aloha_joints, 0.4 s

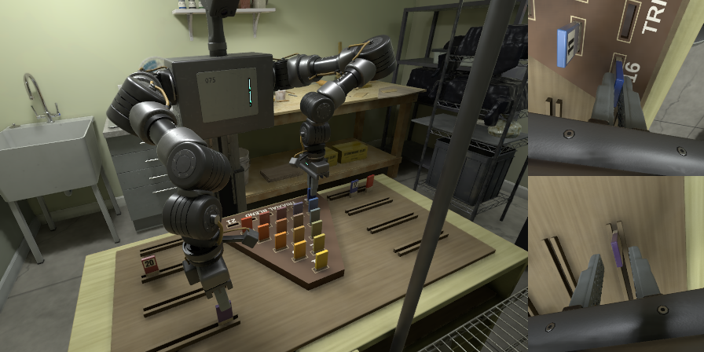R joints 97 10 -132 42 -59 39 -137, 695 -248 102, 0 12 -99, 100 -5 0, 30. L joints 104 20 -122 123 -60 -3 -84, 418 166 83, 0 1 -100, -100 4 0, 7. Torso joints 850. Base. Camera 1085 -324 571, -80 37 -46, 44 90 -4
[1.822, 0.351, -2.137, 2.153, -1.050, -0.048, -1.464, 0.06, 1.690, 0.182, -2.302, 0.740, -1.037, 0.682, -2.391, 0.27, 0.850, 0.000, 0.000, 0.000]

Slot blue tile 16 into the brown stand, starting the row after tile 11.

[1.804, 0.349, -2.143, 2.143, -1.046, -0.064, -1.471, 0.21, 1.688, 0.180, -2.306, 0.734, -1.036, 0.687, -2.392, 0.27, 0.850, 0.000, 0.000, 0.000]
